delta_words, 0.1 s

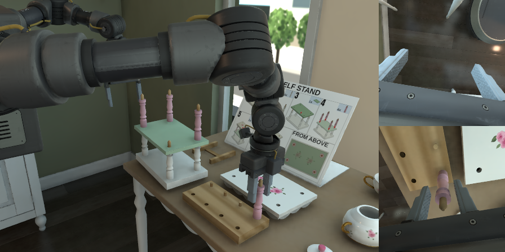R 178 469 693, 0 100 0, 80 0 60, 41. L -248 405 1228, 11 98 -17, -85 0 -53, 110. Base. Camera 567, 0 38 92, 100 -1 0

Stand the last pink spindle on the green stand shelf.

R right 1 down 21 tipaway 0 close 40 L right 0
